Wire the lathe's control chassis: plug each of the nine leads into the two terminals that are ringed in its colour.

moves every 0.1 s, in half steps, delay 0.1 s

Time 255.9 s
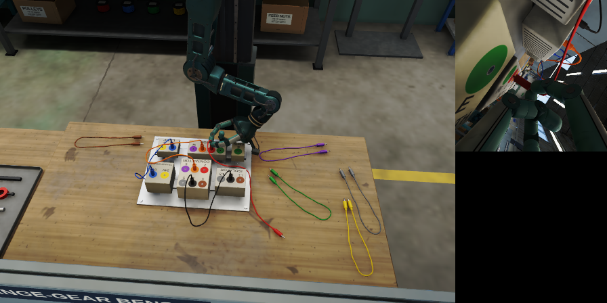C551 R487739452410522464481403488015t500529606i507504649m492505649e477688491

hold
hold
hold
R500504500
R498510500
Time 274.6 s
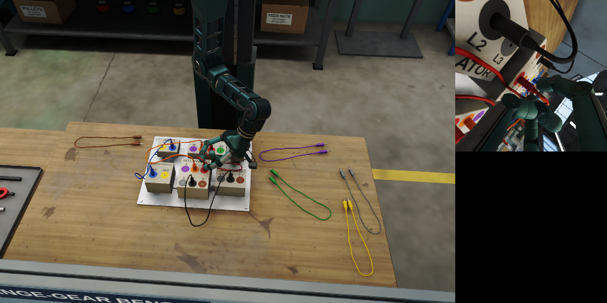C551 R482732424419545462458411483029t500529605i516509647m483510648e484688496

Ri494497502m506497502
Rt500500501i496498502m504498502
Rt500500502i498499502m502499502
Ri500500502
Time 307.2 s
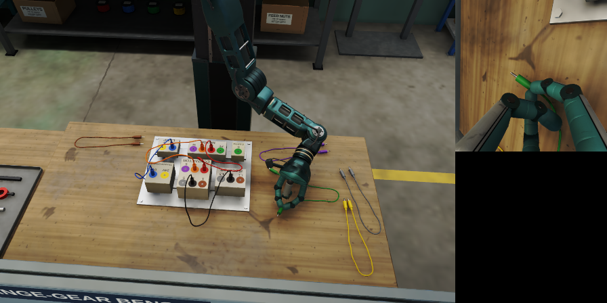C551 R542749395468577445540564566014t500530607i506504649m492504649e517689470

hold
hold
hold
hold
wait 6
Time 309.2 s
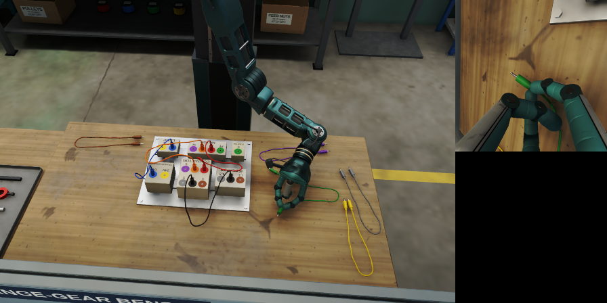C551 R542749395468577445540564566014t500530607i506504649m492504649e517689470

hold
hold
hold
hold
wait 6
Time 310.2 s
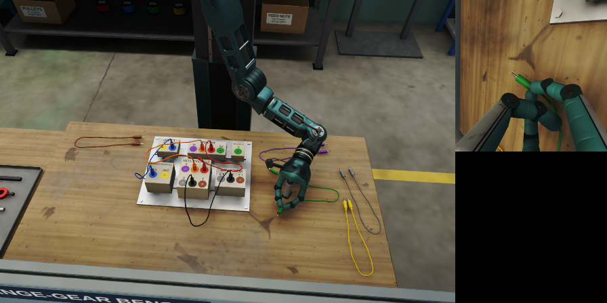C551 R542749395468577445540564566014t500530607i506504649m492504649e517689470

hold
hold
hold
hold
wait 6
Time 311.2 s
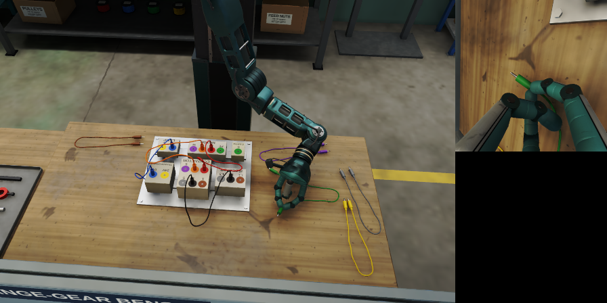C551 R542749395468577445540564566014t500530607i506504649m492504649e517689470

hold
hold
hold
hold
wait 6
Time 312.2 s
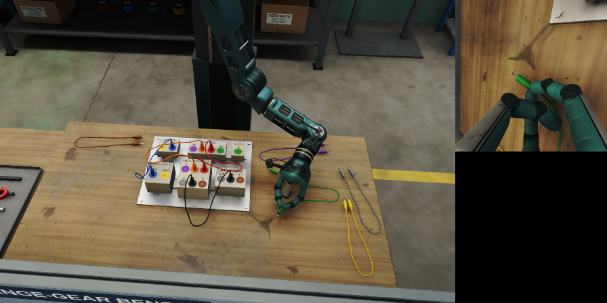C551 R542749395468577445540564566014t500530607i506504649m492504649e517689470

hold
hold
hold
hold
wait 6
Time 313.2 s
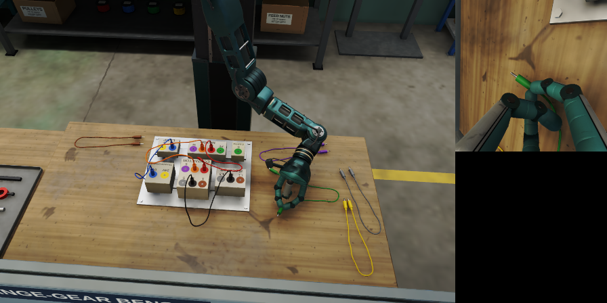C551 R542749395468577445540564566014t500530607i506504649m492504649e517689470

R502484500
R506466500
R520438501
R536418502
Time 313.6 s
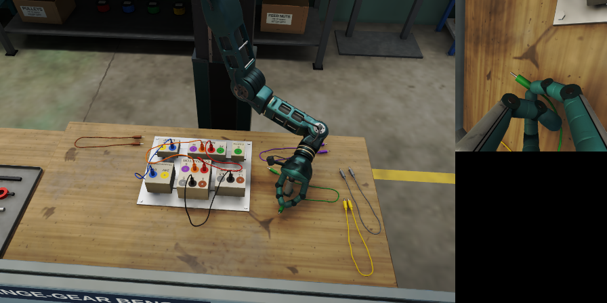C551 R543744395468577445540564566014t500529607i506504649m492504649e516689471

R546402501495504490500
R550398501492506476500
R550396501485512461500
R550396501480516449500
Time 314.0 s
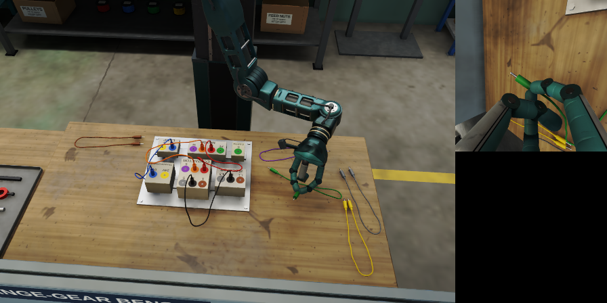C551 R553724395475578443549561562014t500530607i506504649m492504649e518689471

R548398503478520439500
R548400505477522433500
R545404507475524430500
R537408512473522430500
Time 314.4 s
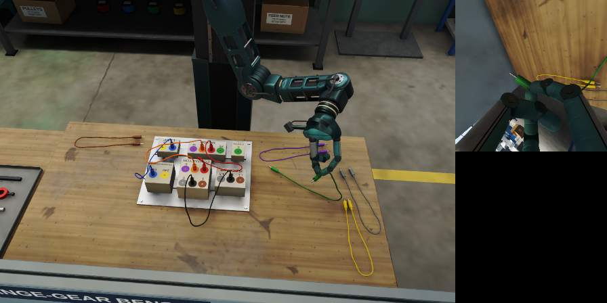C551 R564702396501574433580540544014t500530607i506504649m492504649e521688471

R520416525469516430500
R501426538467512430500
R473450552465508430500
R450476558467508430500
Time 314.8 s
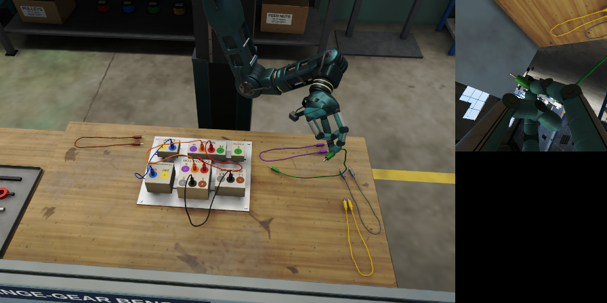C551 R568685401526550417595500530014t500530607i506504649m492504649e519689474

R436502559471508428500
R435516553477508425500
R437526548483512423500
R441530544491514422500
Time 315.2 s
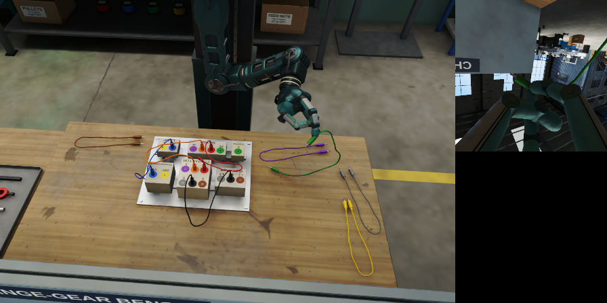C551 R555685413538516409586457528014t500530607i506504649m492504649e494695485

R449534542499516422500
R457534539505518423500
R467536538511522423500
R475536540515526425500
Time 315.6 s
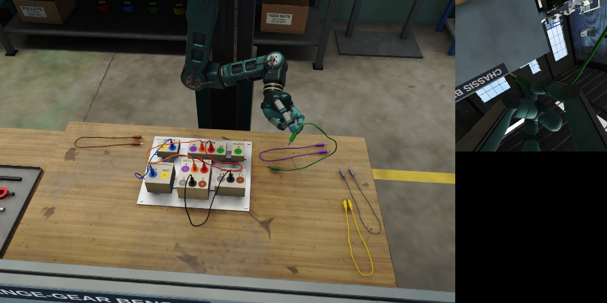C551 R545691422530497405553417519014t500529607i506504649m492504649e474693489

R479534542519530429500
R479534546523534432500
R475536548528538436500
R471538550530542440500
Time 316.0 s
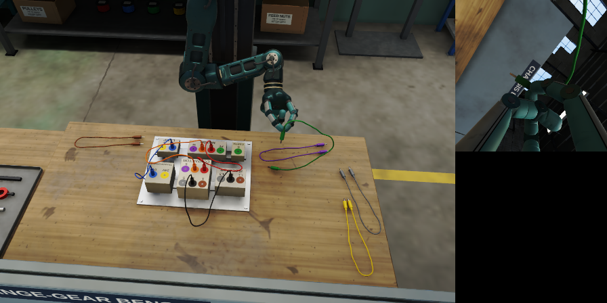C551 R539699431507502400507400498014t500530607i506504649m492504649e472692486

R466540552532546444500
R462542553532548446500
R466548552534550448500
R465552550535550454500
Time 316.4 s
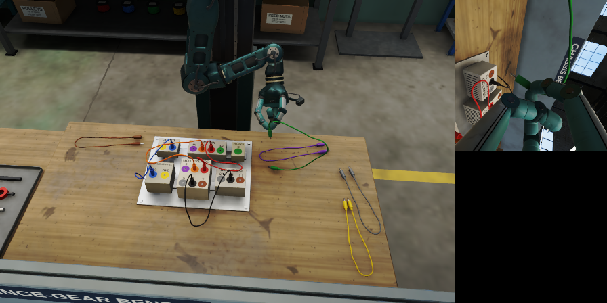C551 R531708442480528406464409481014t500530607i506504649m492504648e473693484

R444550538530548474500
R417548524524546498500
R406552506519544519500
R407558494518542531500
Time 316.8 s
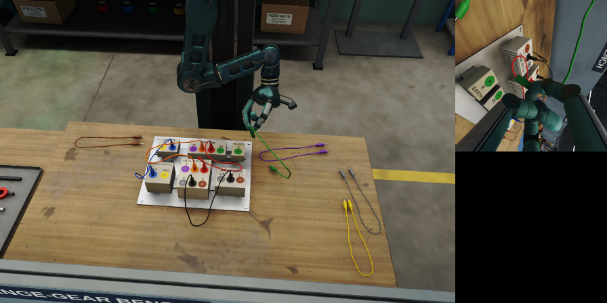C551 R517720450456549425445419480014t500530607i506504649m492504648e470692484

R414564496517534537500
R424562505515526537500
R443546512510518531500
R463528515505510522500
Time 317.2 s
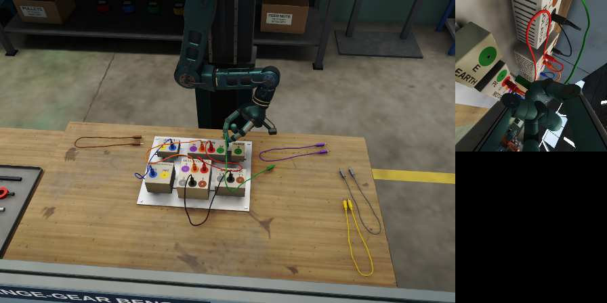C551 R499732450428540443464409481014t500530607i506504649m493504648e469692489

R481514509503504510500
hold
hold
R502500500500500500500
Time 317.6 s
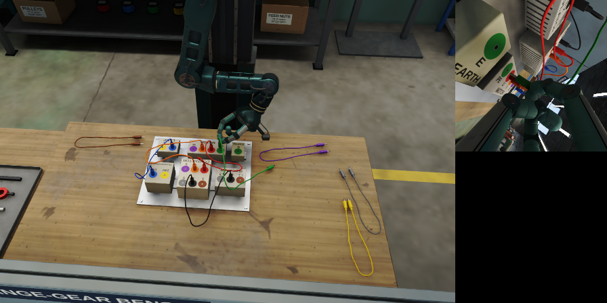C551 R495735452424536446469407481014t500529607i506504649m493504648e469692490

hold
hold
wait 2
R502500500496500500500
R502502500494500500500
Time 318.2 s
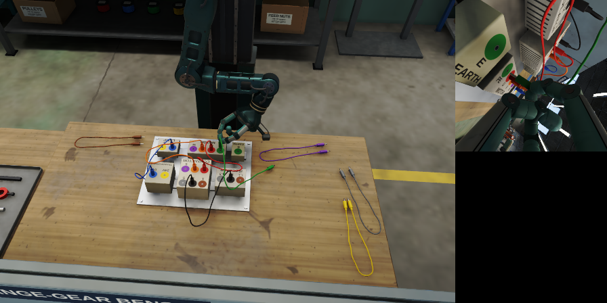C551 R495735452424536446470407481014t500530607i506504649m493504648e469692490

R502504500
R500508500498500500500
R500512500
R500514500
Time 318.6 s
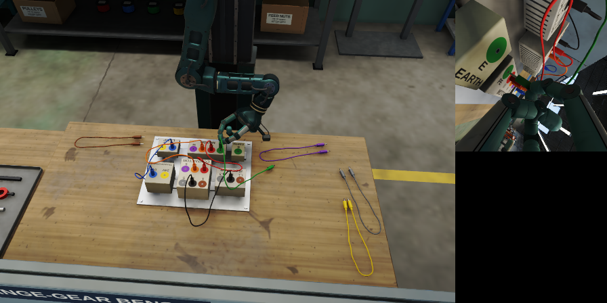C551 R496736452424534445470406484014t500529607i506504649m493504648e470692489

R500514500
R500512500
R500508500
R500504500
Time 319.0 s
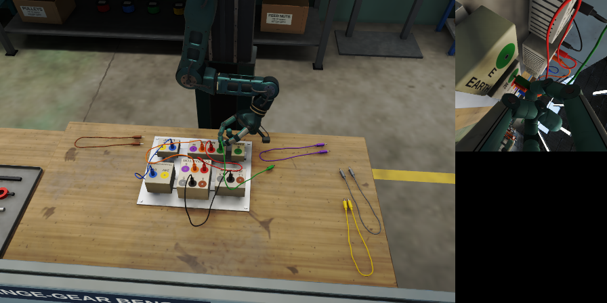C551 R496738452423534445470406484014t500530607i507504649m492504649e470692489

hold
hold
Ri510506501m490506501
Ri509505499m491505499
Ri509505499m491505499
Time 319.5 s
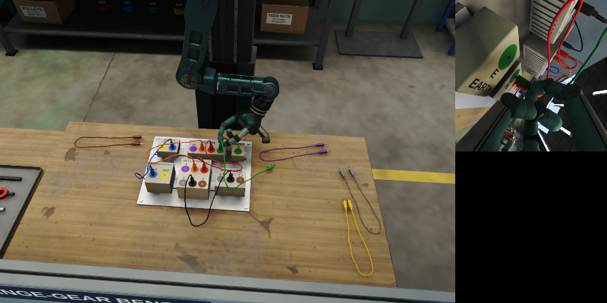C551 R496739452423534445470406484015t500530607i507504648m492505648e470692489

Rt500500498i505503502m495503502
Ri501501504m500500504
Ri498499503m503498503
Ri497499502m503498502
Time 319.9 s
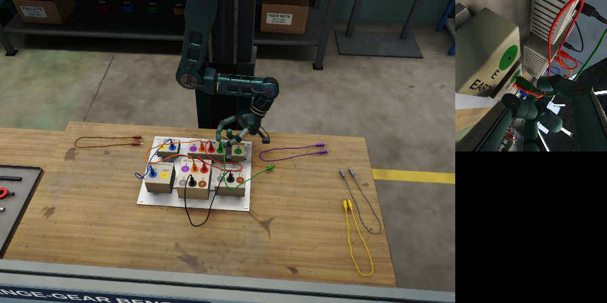C551 R496739452424534445470406484029t500529605i517510650m483510650e470692489

Rm502499501
Rt500500501
Rt500500502
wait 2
R496498498
R494496496
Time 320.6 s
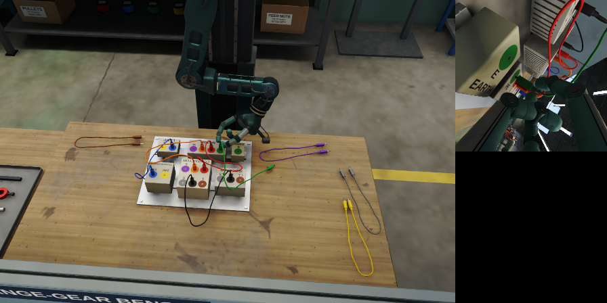C551 R496739452424534445470406484025t500530607i514508652m486508652e470692489

hold
hold
hold
Ri482490490m517490491
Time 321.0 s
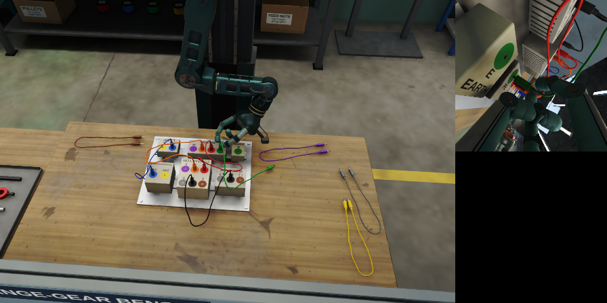C551 R495738451423534445470406484025t500530607i514508652m486508652e469692489

Ri482490489m518490489
Ri483490488m517490488
Ri483490487m517490487
hold
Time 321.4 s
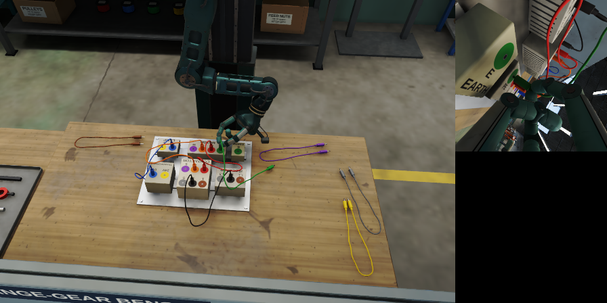C551 R495738451423534445470406484016t500530607i508505649m491505649e469692489

Rt500500499
Rt500500498
hold
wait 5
R500506500
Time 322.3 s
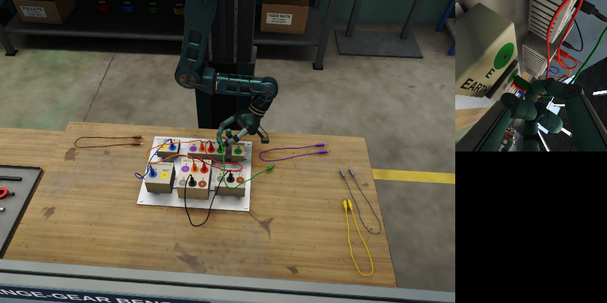C551 R495738451423534445470406484016t500530605i508505649m492505649e469692489

R500512500
R500522500
R500530500
R500524500
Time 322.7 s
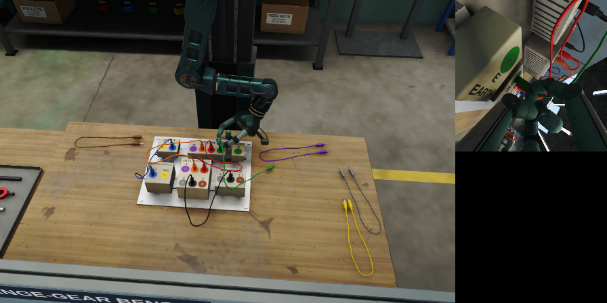C551 R495741451423533445470406484015t500529605i507504648m492505649e470692489

R500516500
R500506500
R500498498t500500501
R500498498
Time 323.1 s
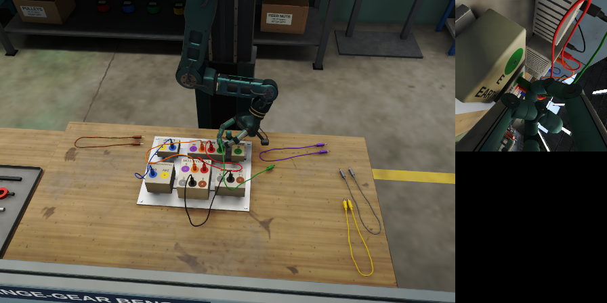C551 R495741451423533445470406484015t500530605i507504648m492505648e470692489

hold
Rt500500501
hold
Rt500500499i502501499m500500498
Ri509505500m491505499
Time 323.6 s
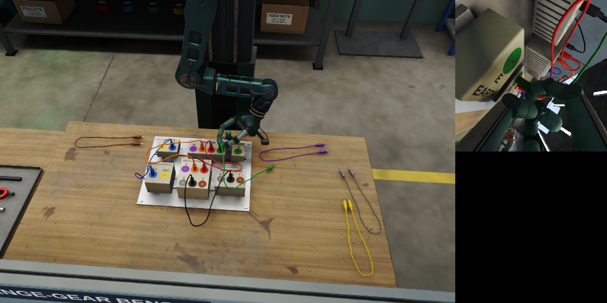C551 R495740451424534445470406484014t500529607i507504648m492505648e470692489

Ri509505499
R498500500i510506500m491505499
Ri504502503m497502503
Rt500500501i498499503m502499503
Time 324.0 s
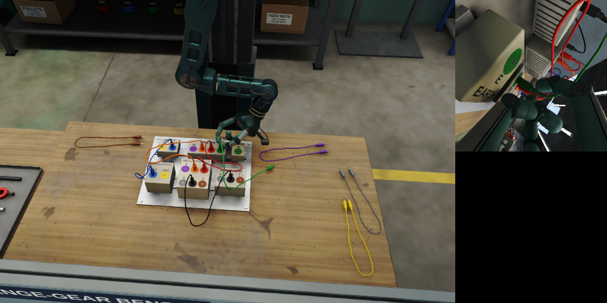C551 R495741451424534445470406484027t500530605i515509647m484509647e470692489

Ri495497502m505497502
Rt500500501i497498502m503498502
Ri499499502m501499502
Rm500500502
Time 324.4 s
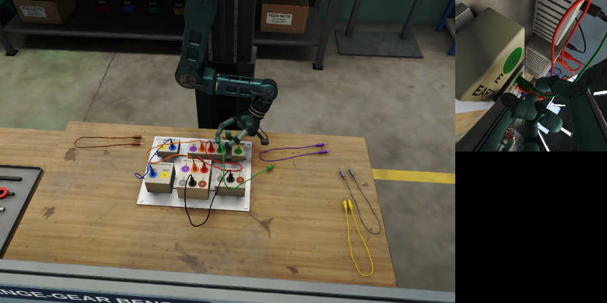C551 R495740451424534445470406484025t500530606i514508651m486508651e469692489

hold
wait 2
Re502494500
Re504484500
Re506476500
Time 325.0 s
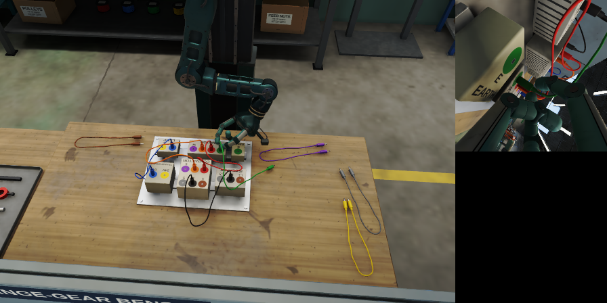C551 R495740451423534445470406484024t500530606i514508652m486508652e470691489

Re506476500
R500500500
R500500500
hold
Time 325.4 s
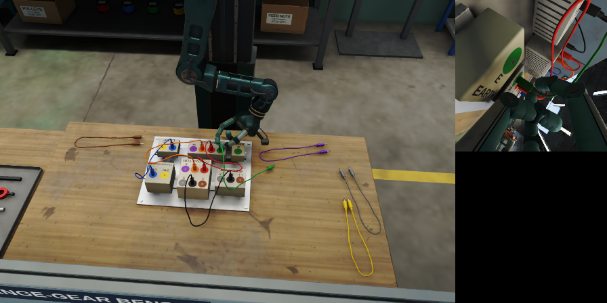C551 R495740451423534445470406484025t500530606i514508652m486508652e471687489

hold
R513494509
R527486520
R544470531499496492500
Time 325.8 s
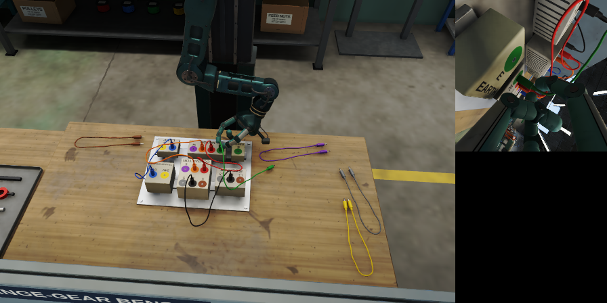C551 R496740453424534445470406484025t500530606i514508652m486508652e471688489

R550456535501494482500
R546450523510494471500
R538452505522496464500
R541468489532500464500
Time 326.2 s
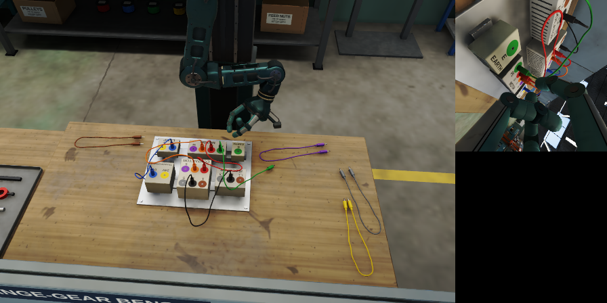C551 R507731458432548444456413478024t500530606i514508652m486508652e472688486

R551488478538504465500
R556498470538504465500
R554498466535504461500
R548496465533502458500
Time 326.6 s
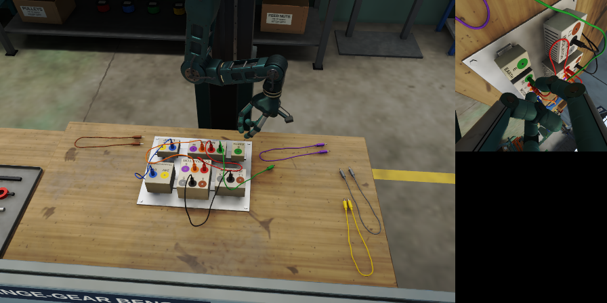C551 R517729454448577463436436458025t500530606i514508652m486508652e475688491

R540498463529502456500
R535498459525502454500
R533500454523498452500
R536512443523490454500
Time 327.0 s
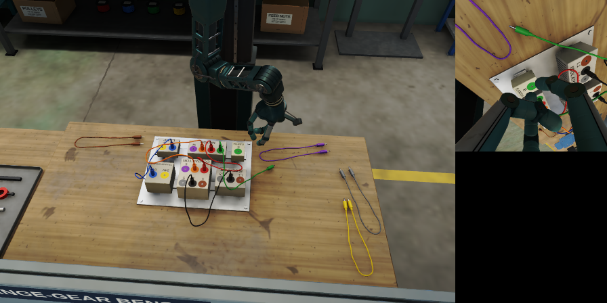C551 R527729447476595482419470449024t500530606i514508652m486508652e483689494

R536528437523482458500
R530544444522476470500
R521554460519476485500
R509552485514482497500
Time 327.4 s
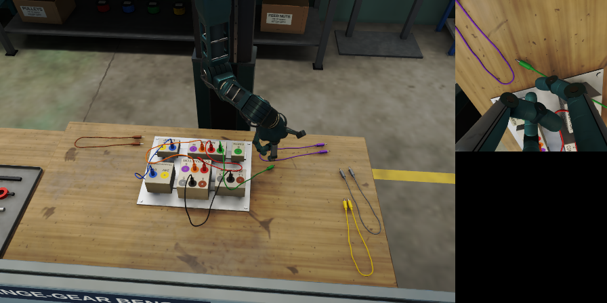C551 R535736435503600497423500436025t500530606i514508652m486508652e491690486

R498542504506490502500
R495524508502496502500
hold
hold
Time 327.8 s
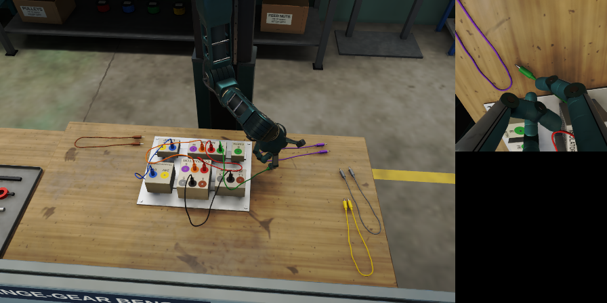C551 R535743436502600502428503431024t500530606i514508652m486508652e493690482

hold
R500514498504500498500
R498528498506500494500
R498534498505502492500
